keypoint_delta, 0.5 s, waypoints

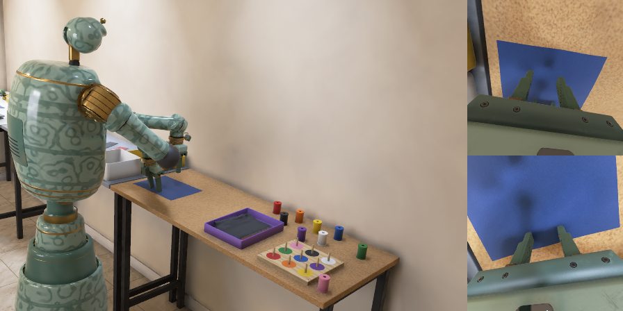R -284 755 2002, 16 97 16, 69 0 -72, 47. L -213 695 2103, 0 100 -1, 70 0 -72, 45. Base. Camera 754, 2 28 96, 100 -8 0

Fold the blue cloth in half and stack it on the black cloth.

R498503497501501495495501502 L516545483501500501502501501 B500500500
